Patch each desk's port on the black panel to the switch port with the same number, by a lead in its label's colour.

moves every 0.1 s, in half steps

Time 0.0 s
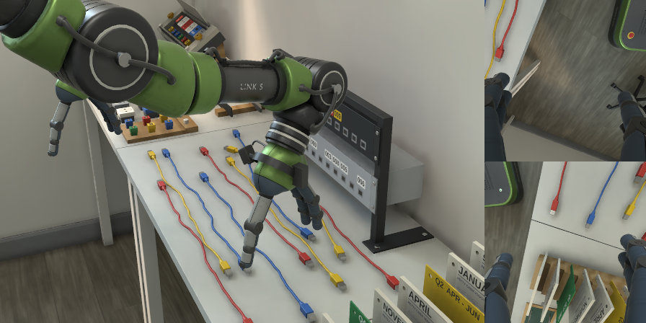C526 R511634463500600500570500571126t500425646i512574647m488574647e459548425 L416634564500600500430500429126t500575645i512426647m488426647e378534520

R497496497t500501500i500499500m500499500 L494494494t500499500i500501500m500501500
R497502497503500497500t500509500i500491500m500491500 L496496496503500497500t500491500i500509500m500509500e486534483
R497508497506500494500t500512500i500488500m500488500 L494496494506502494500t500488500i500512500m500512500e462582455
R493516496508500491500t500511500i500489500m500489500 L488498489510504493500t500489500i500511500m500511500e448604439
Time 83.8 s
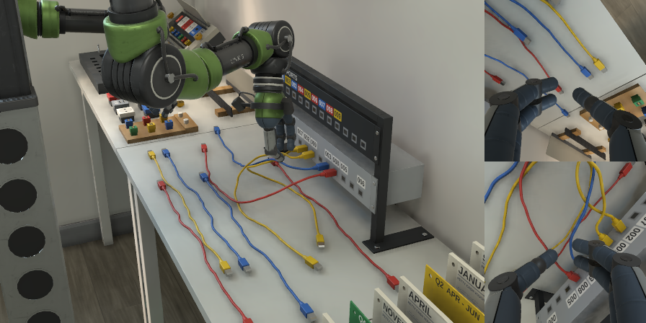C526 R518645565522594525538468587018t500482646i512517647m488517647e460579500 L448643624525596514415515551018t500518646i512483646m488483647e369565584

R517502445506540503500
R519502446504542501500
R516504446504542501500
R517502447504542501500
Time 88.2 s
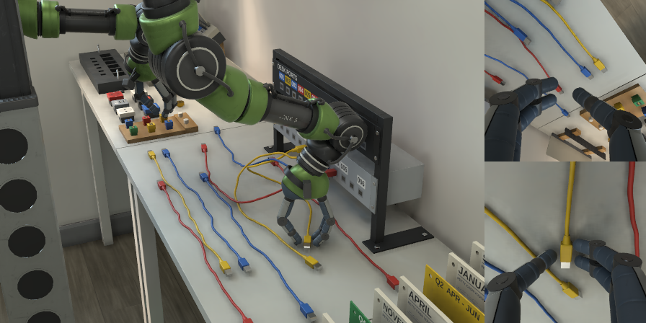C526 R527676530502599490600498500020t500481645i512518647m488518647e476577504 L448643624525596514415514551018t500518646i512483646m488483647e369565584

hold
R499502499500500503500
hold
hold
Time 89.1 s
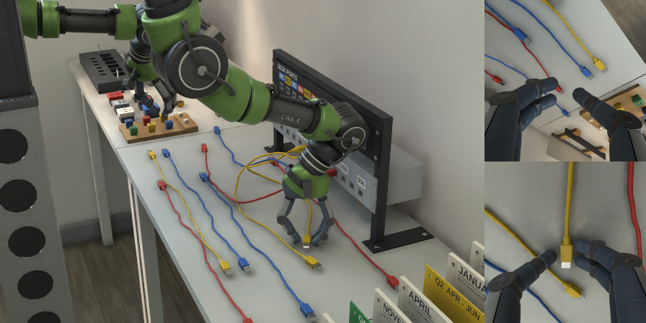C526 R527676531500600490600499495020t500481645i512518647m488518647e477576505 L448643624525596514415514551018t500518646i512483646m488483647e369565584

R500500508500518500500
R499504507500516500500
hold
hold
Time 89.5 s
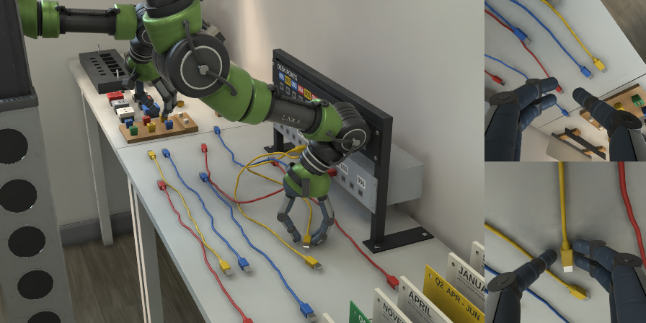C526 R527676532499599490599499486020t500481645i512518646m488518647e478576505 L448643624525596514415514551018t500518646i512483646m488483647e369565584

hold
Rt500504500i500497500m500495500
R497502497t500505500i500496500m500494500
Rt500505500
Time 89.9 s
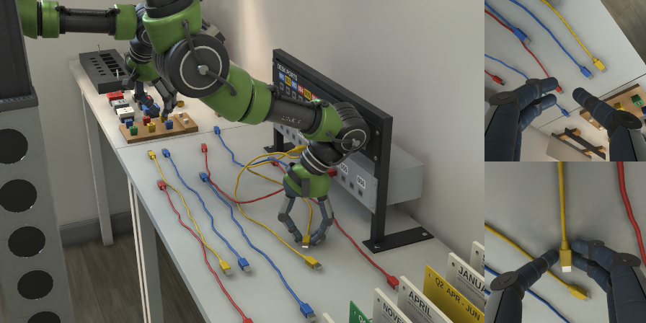C526 R527676532500600490599499485013t500485645i512516646m488515647e477576505 L448643624525596514415514551018t500518646i512483646m488483647e369565584

R499502499t500505500i500496500m500494499
Rt500500499i500496500m500499499
Rt500500499i500496500
Rt500505498i500498499m500496498
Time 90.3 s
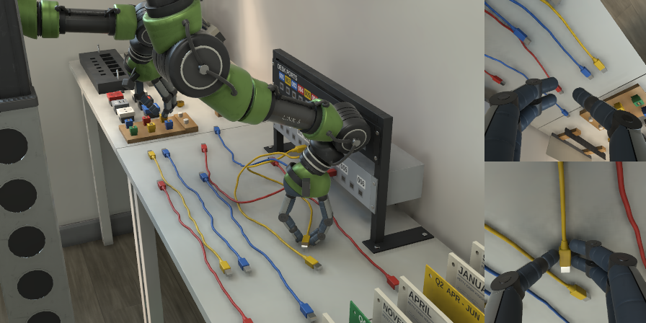C526 R528676532500600490599499485012t500484645i512513646m488514647e478576505 L448643624525596514415514551018t500518646i512483646m488483647e369565584

Rt500513495i500494497m500490496
Rt500520491i500489495m500485494
R496498499i500487495m500484494
R496482487500498500500
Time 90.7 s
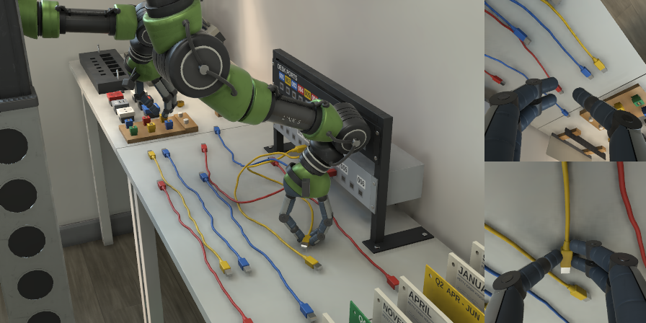C526 R527676532499600490599499485008t500488644i512513646m488513646e478576505 L448643624525596514415514551018t500518646i512483646m488483647e369565584

R497466475500494500500t500514495i500488496m500485495
R506468453500486500500t500511496i500491497m500488496
R514480439499480499500m500488495
R523492430499474499500
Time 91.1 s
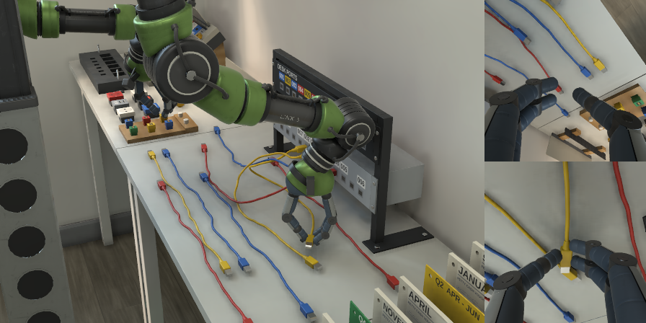C526 R529671524501600490600499494008t500488645i512513646m488513647e474577502 L448643624525596514415515551018t500518646i512483646m488483647e369565584

R526498427499472499500
R528500427500472497500t500513494i500490495m500487494
R528500430500472497500t500512495i500491496m500488495
R528500433499472499500t500513495i500490496m500487495
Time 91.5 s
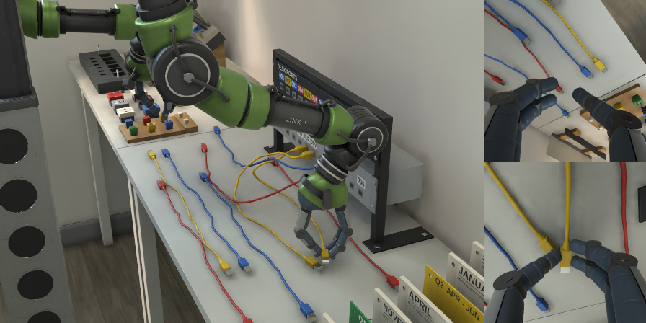C526 R534672511504600491599498512008t500488645i512513646m488513647e474577500 L448643624525596514415514551018t500518646i512483646m488483647e369565584

R530500437499474499500t500512495
R533500443499474499500t500514494i500489496m500486494
R537502447500476497500t500511495i500491497m500488495
R539504451499476499500
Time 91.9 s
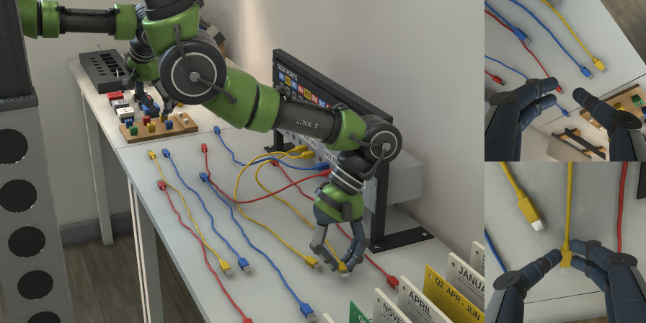C526 R541672501506600492596497528008t500488645i512513646m488513647e478577499 L448643624525596514415514551018t500518646i512483646m488483647e369565584

R539508457499478499500
R529516470499484499500
R518524481500490497500
R505520491
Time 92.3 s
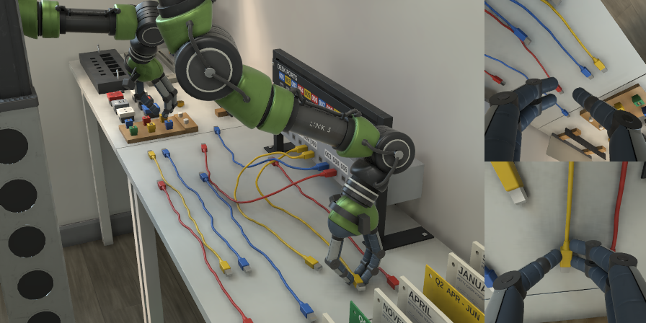C526 R546675496507599492593496537008t500488645i512513646m488513647e484575498 L448643624524596514415514551018t500518646i512483646m488483647e369565584

hold
hold
hold
hold
hold
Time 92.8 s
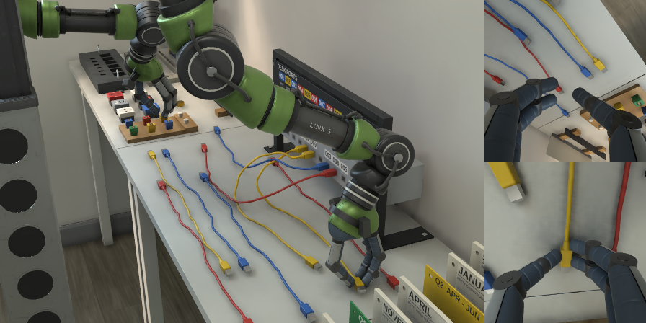C526 R546676495508599492593496537008t500488645i512513646m488513647e485575498 L448643624525596514415514551018t500518646i512483646m488483647e369565584

R500498500t500506498i500495498m500494498 L527506498506508500500t500502500i500498500m500498500
R500496500t500499500i500499500m500499500 L558514495511516500500
Rt500499500i500502500m500502500 L585520493517524500500t500502500
R499496501t500498500i500503500m500503500 L595524491517526500500
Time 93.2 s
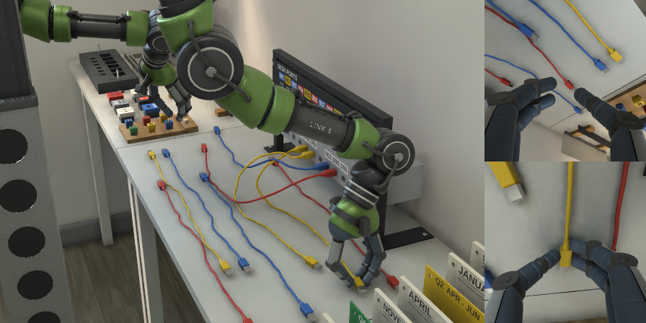C526 R546676495508599492593496537011t500486645i512514646m488514647e485575498 L459645624526595518421510560022t500520646i512481647m488481647e373569592

R497496500t500497500i500504500m500504500 L600524491518528498500
R497494500t500496500i500504500 L602524490520528497500
R497482500i500502500m500502500 L602524490518528495500
R499468501m500503500 L600524491518528495500
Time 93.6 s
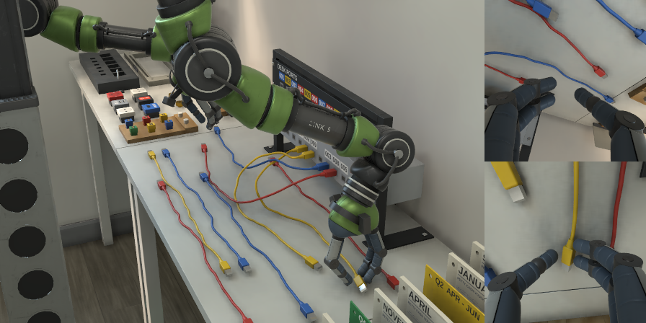C526 R546674496508599492593496537018t500482645i512518646m488517647e484575498 L477650622531592524433503574022t500520646i512481647m488481647e387575599

R506454500501500499500t500498500 L600524491517526494500
R516448498504500499500i500501500m500501499 L600524491518526493500
R532448495508500494500 L600524491517526491500
R549448492511500491500 L599526493517526491500
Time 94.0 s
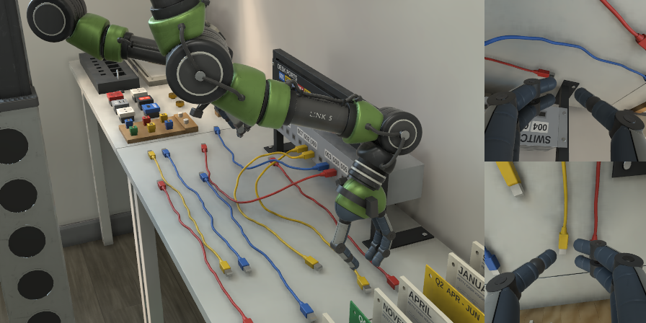C526 R550665495510599496593493537021t500481645i512519646m488519646e481576497 L496655621539588529445497584022t500520646i512481647m488481647e401578600

R556450490513498490500 L597526494515526490500
R559450490513498490500 L593528495515524490500
R554454491510500490500 L581536500511518491500
R545460494508500491500 L565546507507512493500
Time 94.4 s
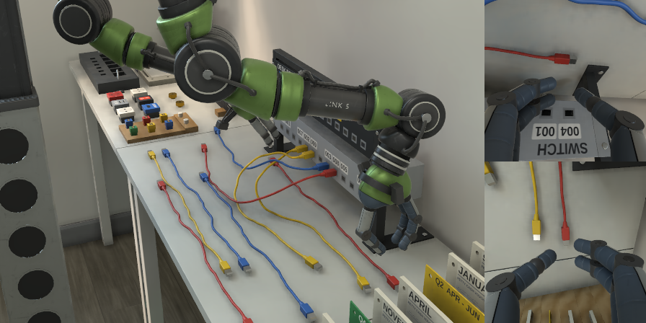C526 R561656494516599503592484536021t500481645i512519646m488519646e485575496 L513661621547583530457492590022t500520646i512481647m488481647e415579598

R527474495 L547552515
R511486497 L534552516
L524548515
L516542512
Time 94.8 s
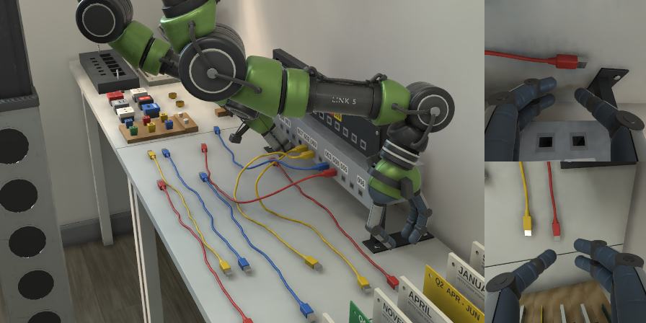C526 R564654493517598504592483536021t500481645i512519646m488519646e486574496 L519669623549582530458492591022t500520646i512481647m488481647e426579597

L509534508
L501528504
L486516497
L469506489
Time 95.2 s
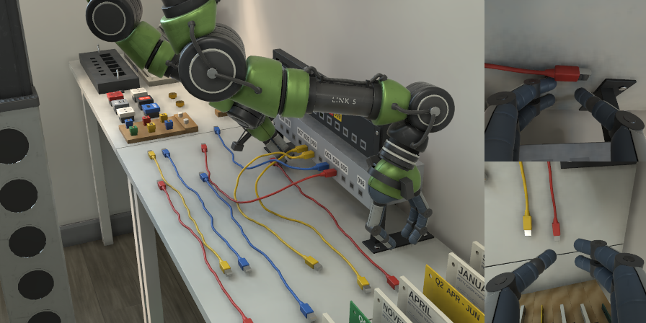C526 R564654493517598504592483536021t500481645i512519646m488519646e486574496 L520675624549582530458492590022t500520646i512481646m488481647e431578597

L449502481
L440502478
L435502479
L435500479
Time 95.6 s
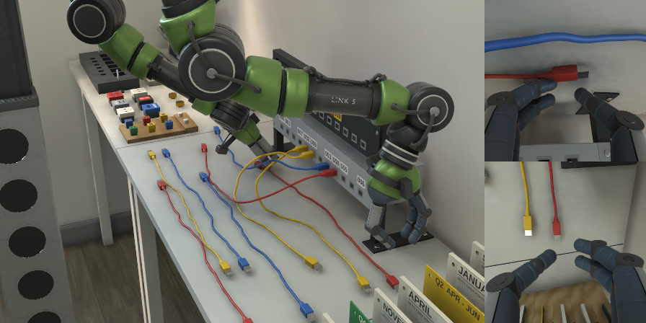C526 R563654493517598504592483536021t500481645i512519646m488519646e486574496 L510675620549582530458492591022t500520646i512482646m488481647e422579597

L433500477i500499501
L436500477
L436502477
L440498478i500498501
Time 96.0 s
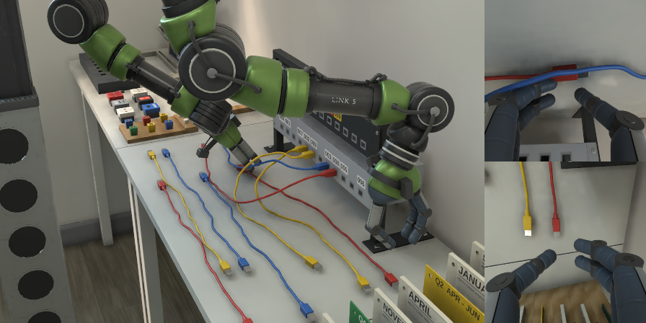C526 R564654493517598504592483536021t500481645i512519646m488519646e486574496 L499675616549582530458492590022t500520646i512482646m488481647e412579599

L453478482
L467456485
L477444486497492503500i500500499
L479450488494482506500
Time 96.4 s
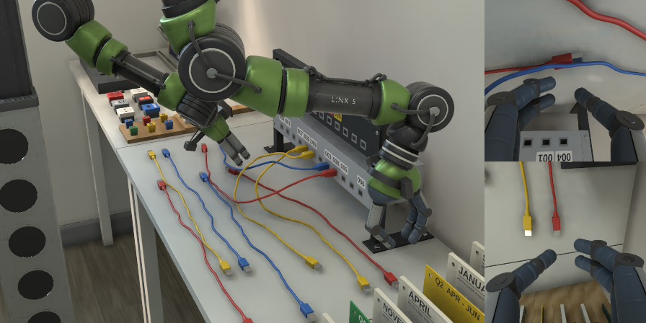C526 R564654493517598504592483536021t500481645i512519646m488519646e486574496 L493667613547583530456492589023t500520646i512480647m488481647e404578602

L483466489492474509500
L481480490489470509500
L484490490487466510500
L483494492486466509500
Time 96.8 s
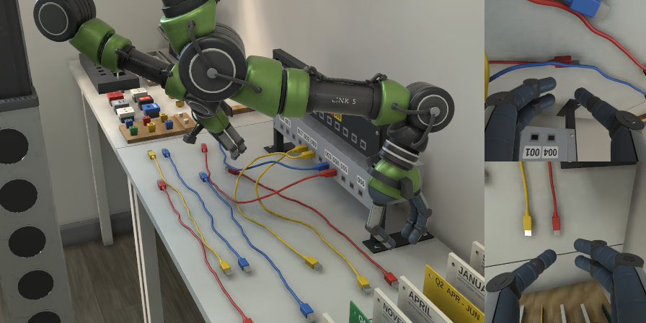C526 R564654493517598504592483536021t500481645i512519646m488519646e487574496 L490664611537587533440495580022t500520646i512481646m488481647e405578602

L484494493486466509500
L483494495486466506500
L484492493486466506500
L483492495486464506500
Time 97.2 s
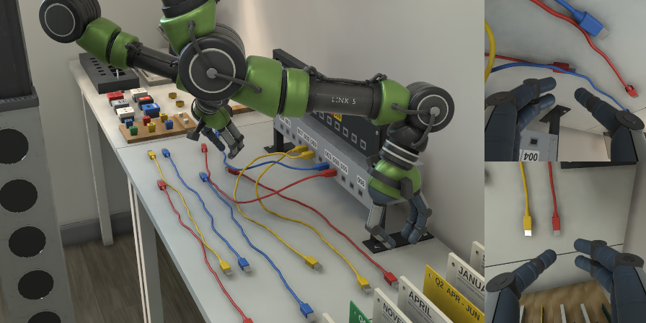C526 R564654493517598504592483536021t500481645i512519646m488519646e486574496 L487663610526591531424499566022t500520646i512481646m488481647e408579600

L483494495485466505500
L483494495484466502500
L483494495484466502500
L483494495484466499500
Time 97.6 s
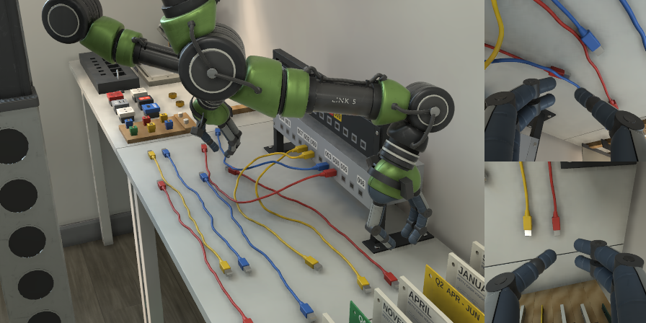C526 R564654493517598504592483536021t500481645i512519646m488519646e486574496 L484662609518594527412503548022t500520646i512481646m488481647e409579599

L481494493483466497500
L481494493483466495500
L480494495483466495500
L482496496484466496500
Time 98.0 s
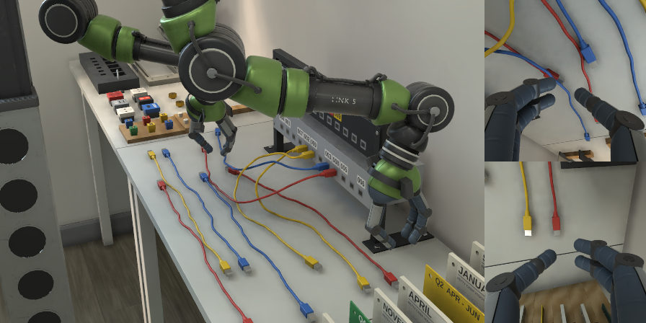C526 R564654493517598504592483536021t500481645i512519646m488519646e486574496 L481661608516596521404510527022t500520646i512481646m488481647e407579599

L483494495486466495500
L483494495486466495500
L483494495486466495500
L480496495486466495500
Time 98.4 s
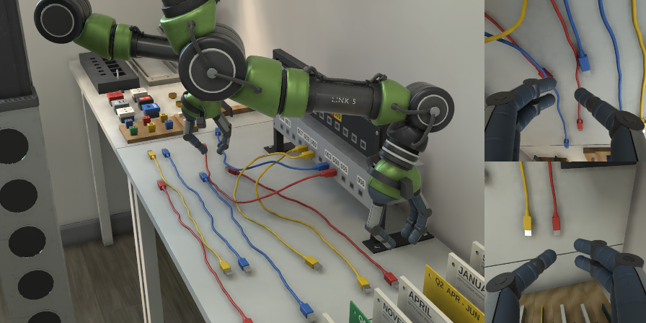C526 R564654493517598504592483536021t500481645i512519646m488519646e486574496 L478660606515598516401515505022t500520646i512481646m488481647e404579598

L483494495486466495500
L483494495486466492500
L483494495487466493500
L481496493487466493500
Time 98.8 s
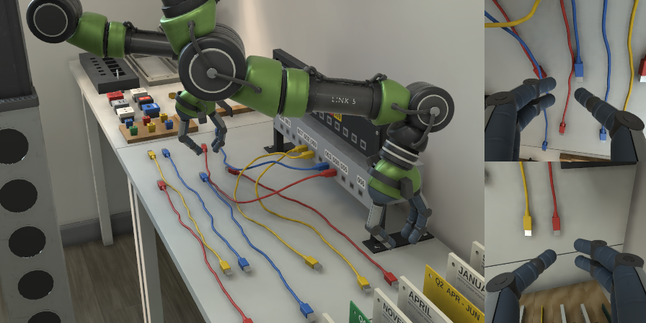C526 R564654493517598504592483536021t500481645i512519646m488519646e486574496 L475660605516598511403518485022t500520646i512481646m488481647e400578597

L483496495487468496500
L486496495490474499500
L491498497494484500500
L496498499
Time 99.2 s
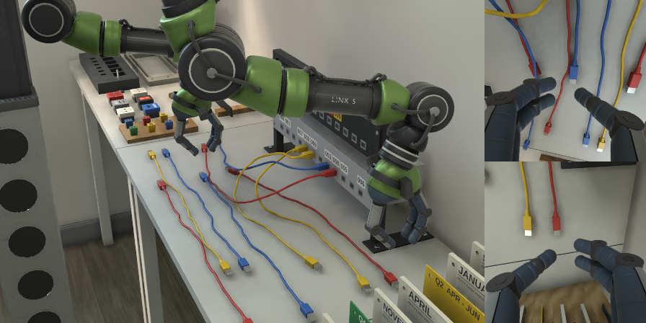C526 R564654493517598504592483536021t500481645i512519646m488519646e486574496 L473659604516598508407518468022t500520646i512481646m488481647e398577596

hold
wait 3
R497498503
hold
hold
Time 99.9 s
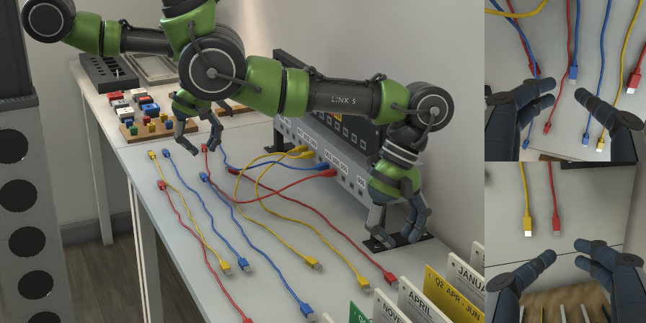C526 R564654494517598504592483536021t500481645i512519646m488519646e486574496 L473659604516598508407518467022t500520646i512481646m488481647e398577596

hold
R497500500
R497508500e500510500 L499508501e500510500
R497522500e500524500 L499522501e500524500
R497530500e500532500 L497530500e500532500
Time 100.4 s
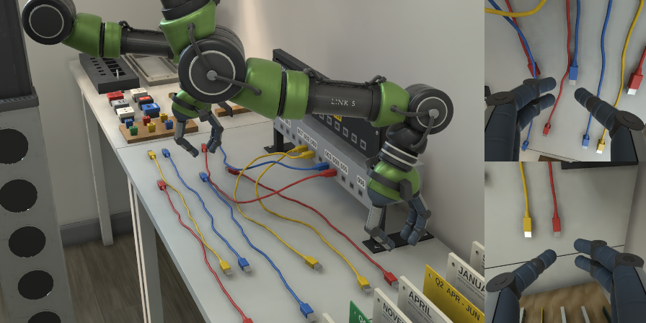C526 R563656494517598504592483536021t500481645i512519646m488519646e486576496 L473661605516598508407518467022t500520646i512481646m488481647e398579596

R499524499e500528500 L499524499e500528500
L499512499
hold
hold
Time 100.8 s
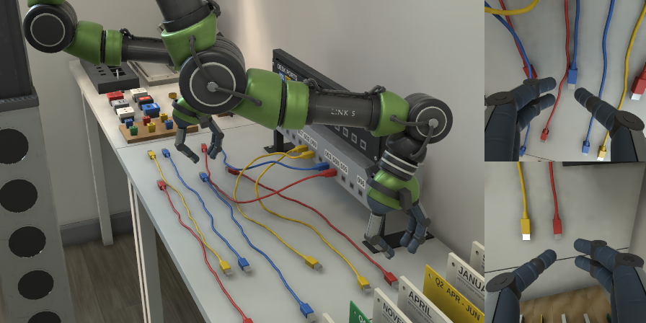C526 R564659494517598504592483536021t500481645i512519646m488519646e486579496 L473664604516598508407518467022t500520646i512481646m488481647e398583596

R495520511496502504500
R493540521489506509500
R492558528485508513500
R492562528483508514500
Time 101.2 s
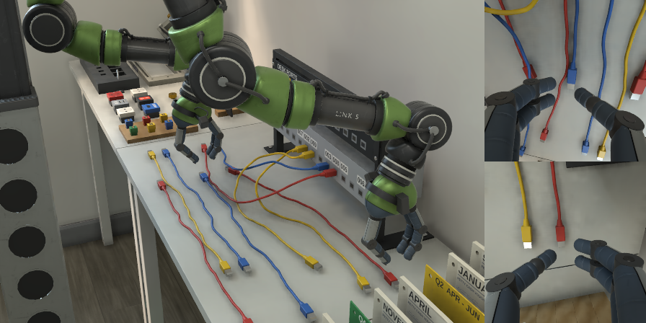C526 R563664496514599500593487535021t500481645i512519646m488519646e491578498 L473664604516598508407518467022t500520646i512481646m488481647e398583596

R492558523487506510500
R495546514492504506500
R494536506497502503500
R497524503
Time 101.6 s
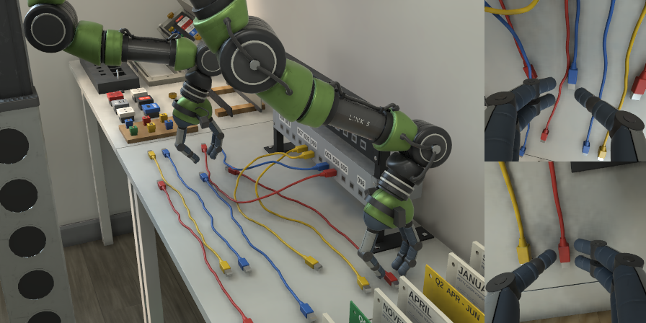C526 R562675499507599492595496532021t500481645i512519646m488519646e501573501 L473664604516598508407518467022t500520646i512481646m488481647e398583596

R497514500
hold
hold
Rt500499501
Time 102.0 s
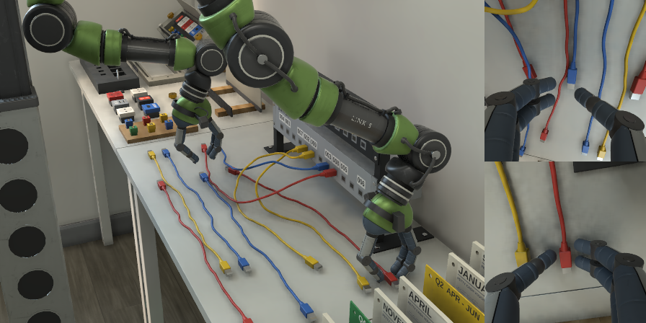C526 R562676499507599492595496532021t500481645i512519646m488519646e504571501 L473664604516598508407518467022t500520646i512481646m488481647e398583596

hold
Rt500502501i500497500m500497500
Rt500504500i500496500m500496500
R499502499t500504500
Rt500505500i500496500m500496500
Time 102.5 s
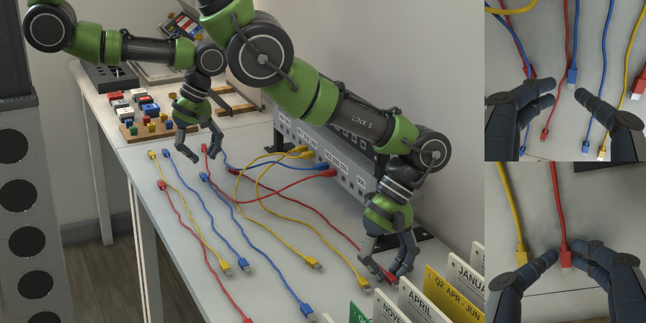C526 R562676499507599492595496532015t500483645i512515646m488515646e504571501 L473664604516598508407518467022t500520646i512481646m488481647e398583596

Rt500504500i500496500m500496500
Rt500504500i500496500m500496500
Rt500499500i500496500m500501500
Ri500496500m500501500
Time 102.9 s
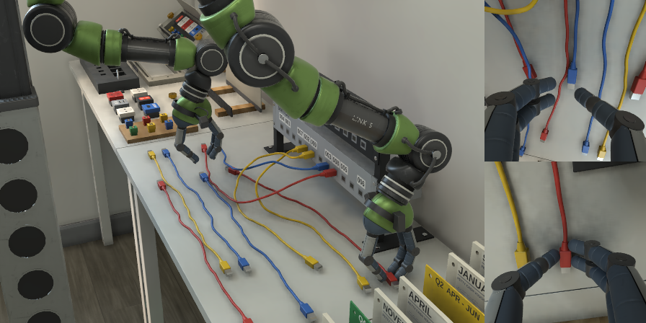C526 R562676499507599492595496532011t500485645i512512647m488514647e504571501 L473664604516598508407518467022t500520646i512481646m488481647e398583596

Rt500503499i500498499m500497499
Rt500511496i500494497m500491497
Rt500518492i500489495m500486494
R497502500t500519491i500487494m500485494
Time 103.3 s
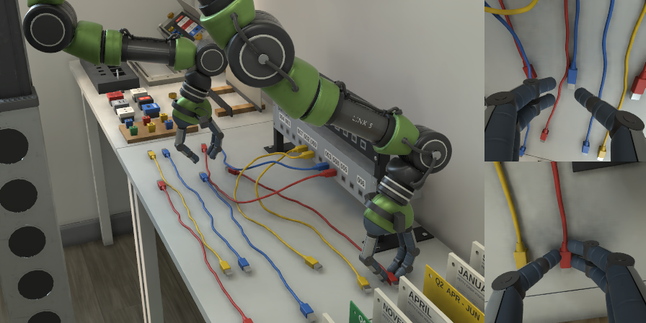C526 R562676499507599492595496532007t500487644i512511646m488513646e504571501 L473664604516598508407518467022t500520646i512481646m488481647e398583596

Rt500517492
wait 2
R497498500e504494501 L499496501
R497488500e504484501 L499486501e500486500
R497478500e504474501 L499478501e500478500
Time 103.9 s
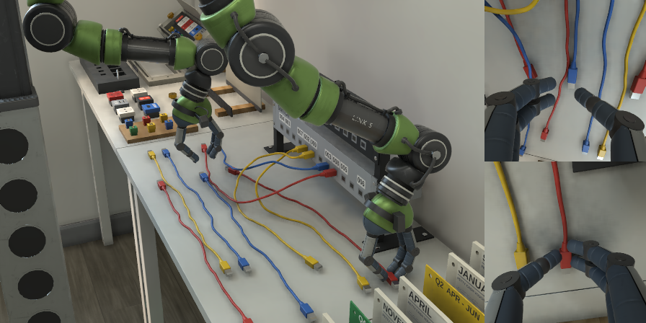C526 R562676499507599492595496532007t500487644i512510646m488513646e504570501 L473663605516598508407518467022t500520646i512481646m488481647e398582596

R499476499e503474500 L499478499e500476500
hold
hold
hold
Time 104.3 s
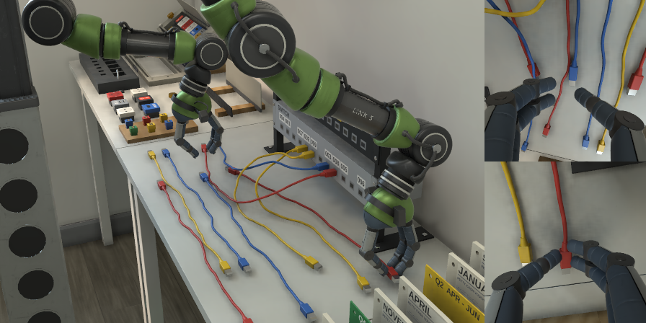C526 R562673499507599492595496532007t500487644i512510646m488513646e504567501 L473661604516598508407518467022t500520646i512481646m488481647e398579596

hold
R490476499
R482454499500496500500
R470448502500482500500 L497498500
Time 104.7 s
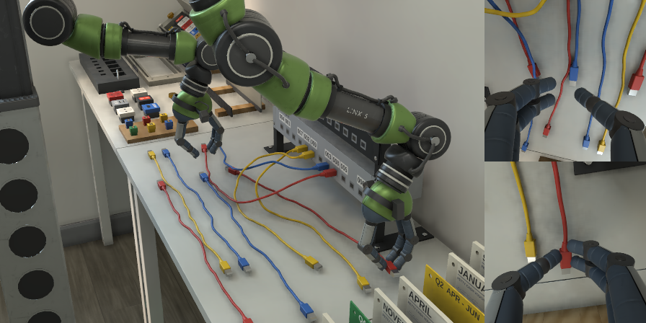C526 R560669499507599492594496534007t500487644i512510646m488513646e499570500 L473661604516598508407518467022t500520646i512481646m488481647e398579596

R463454509500470497500
R461464515500460497500
R464470518500458497500
R465474519501456499500
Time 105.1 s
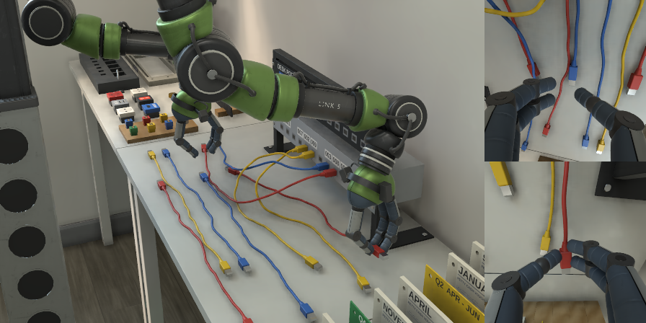C526 R554662502510599495583494555007t500488644i512510646m488513646e484576500 L473660604516598508407518467022t500520646i512481646m488481647e398579596

R464474518501456499500
R462474516503456497500
R462474516503458497500
R464476518503458497500
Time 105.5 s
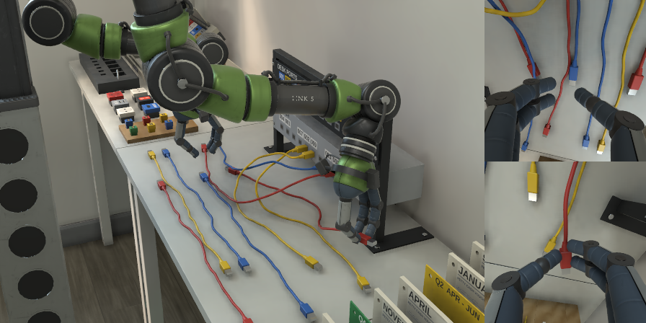C526 R548658505512599499565492575007t500488644i512510646m488513646e472579499 L473660604516598508407518467022t500520646i512481646m488481647e398579596

R466478520501458499500
R469480523501456499500
R472482523501456499500
R476486527503456497500
